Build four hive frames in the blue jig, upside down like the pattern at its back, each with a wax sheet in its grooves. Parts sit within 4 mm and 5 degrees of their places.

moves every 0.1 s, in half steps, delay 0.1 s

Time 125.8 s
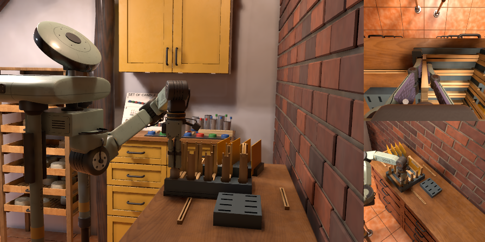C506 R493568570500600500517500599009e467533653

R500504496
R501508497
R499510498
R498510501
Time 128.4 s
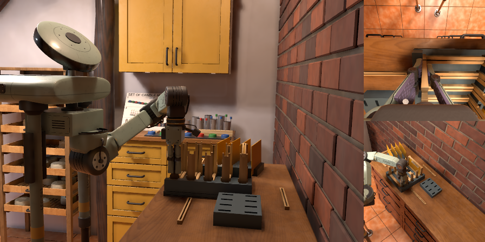C506 R493573569500600500516500599009e468534653

hold
R500500500500500500515
hold
hold
hold
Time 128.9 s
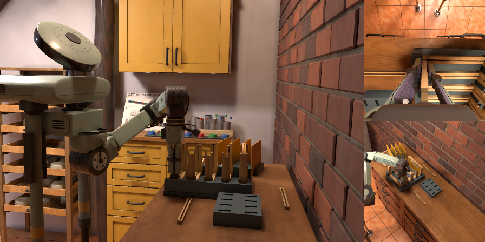C506 R493573569500600500516500599017e468534653

hold
hold
R500496500
R500482500
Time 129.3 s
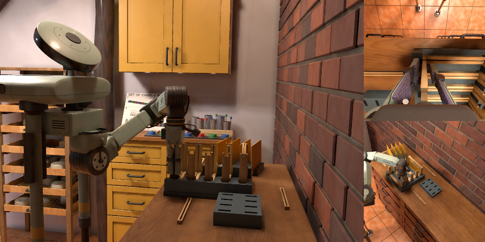C506 R493573569500600500516500599024e468534653

R500460500
R500434500
R500420500
R500420500
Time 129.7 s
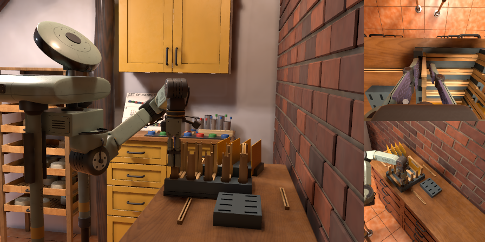C506 R493564569500600500516500599024e467530652

R500430500
R499450498e505484484
R500470500e514500488
R500488500e512506493
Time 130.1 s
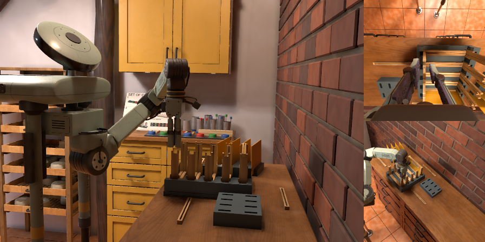C506 R493549569500600500516500599024e466524648

Re505502497
hold
hold
hold
Re517518497
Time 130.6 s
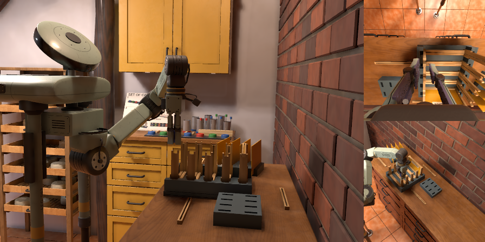C506 R492547569500600500516500599024e467525647

Re527526494
hold
hold
R500500500
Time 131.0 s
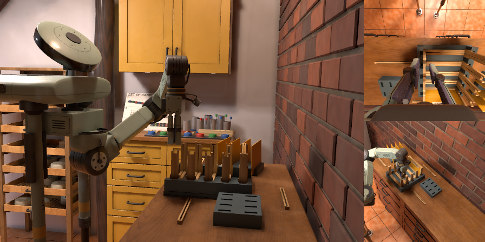C506 R493548569500600500516500599024e471528646

hold
hold
hold
B501502503
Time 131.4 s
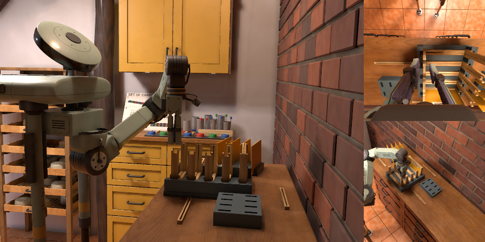C506 R493548569500600500516500599024e471528646

B505508513
B511517527
B516525539
B519532549
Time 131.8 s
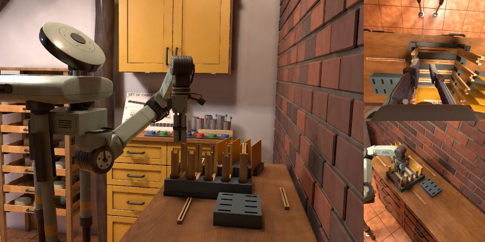C506 R499547580501600501511499599024e473528653

B520535555
B521537558
B521536557
B520533552
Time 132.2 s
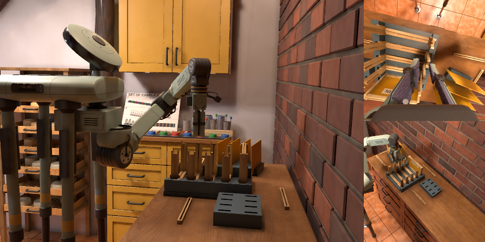C506 R516548616500600500494500600024e477528682

B517528543
B512520531
B506511518
hold
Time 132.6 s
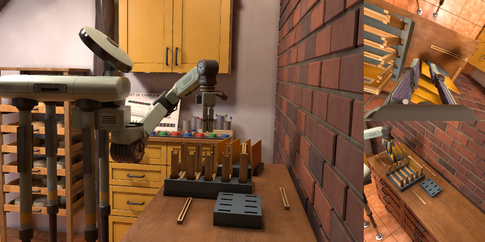C506 R524548643500600500482500598024e477528707

hold
hold
hold
hold
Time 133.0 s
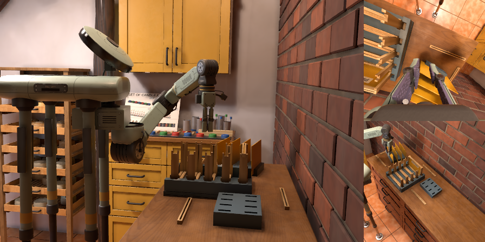C506 R523548643500600500482500598024e477528708

R517502503500492500495
R537504506500482500500
R560508508498470500500
R577512512498460498500
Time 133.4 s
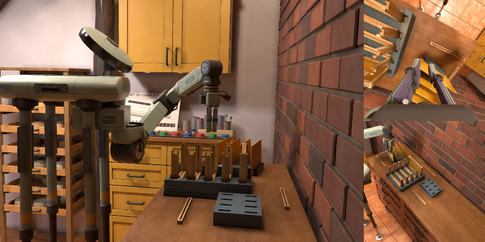C506 R529548644500600500472500596019e478527708

R587514514498454498500
R594518515500452498500
R591518513499452496500
R591516513499452496500
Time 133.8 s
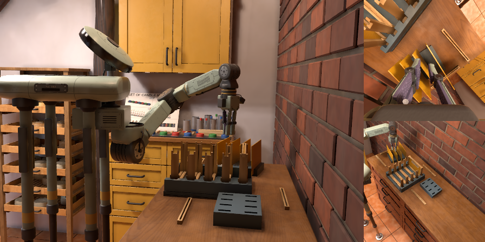C506 R548552647500600499441501581019e483524703

R594512515499450496500
R592510515499452496500
R581508513499456496500
R571508511499464496500
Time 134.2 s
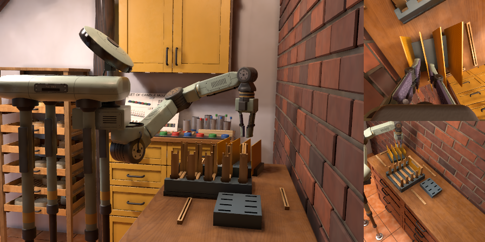C506 R568554651501600498416502554019e492523695

R552510508499474496500
R531514505499486496500
R515510504502494498500
hold
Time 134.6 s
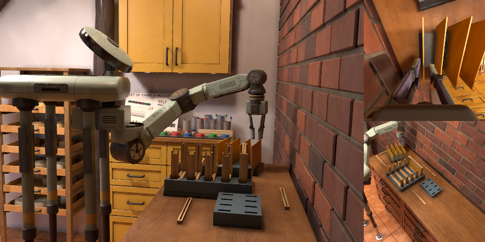C506 R578557652503600498408504540019e498524690

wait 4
R500500498
hold
R500500498
hold
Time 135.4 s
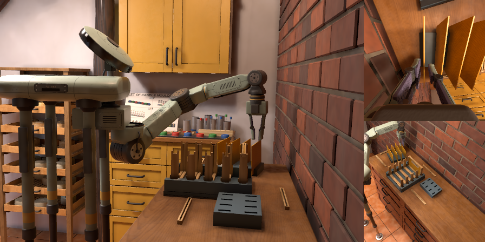C506 R578557652504600499408504539019e499524689

hold
hold
R502522500
R502548500e503526518
R502568500
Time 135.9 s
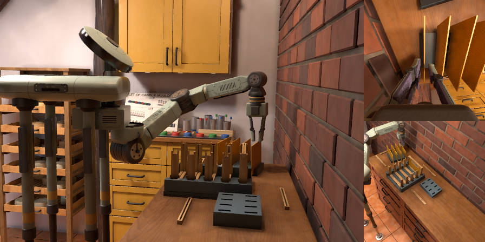C506 R578560652504600499408504539019e499525690

R504578499
R504578497
R502570498
R502550500
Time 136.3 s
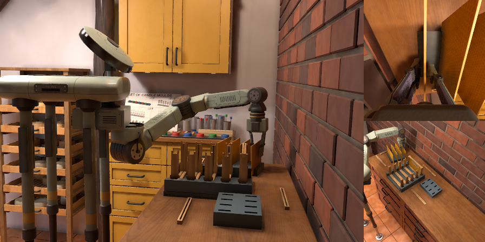C506 R579577651503600499408504539019e499532695

R500532500
R500512500
hold
hold
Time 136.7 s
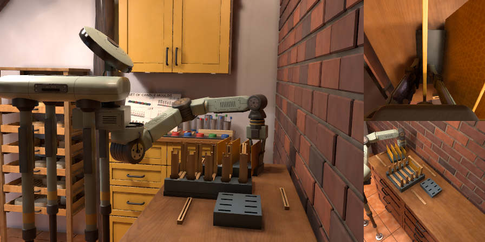C506 R579583651504600499408504539019e500535696

R500500500498500500481
hold
hold
hold
hold
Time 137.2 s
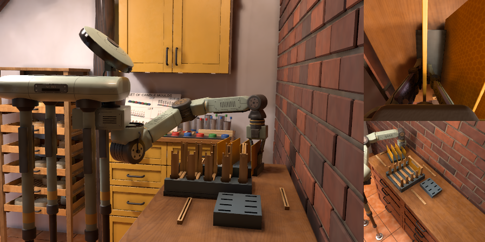C506 R579583651503600498408504539004e500535697

hold
hold
hold
R500488500
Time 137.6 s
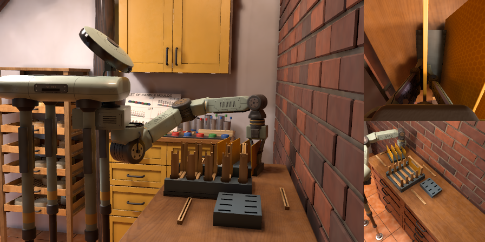C506 R579583651503600498408504539002e500535697

R498470500
R498456500
R498448500
R498458500
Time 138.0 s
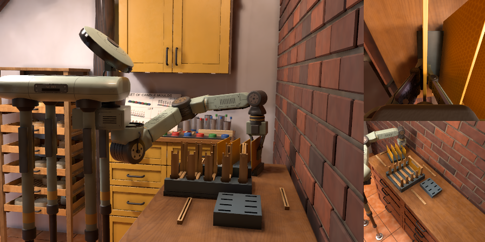C506 R579577651503600498408504539002e499533696

R500482500
hold
R500500500
hold
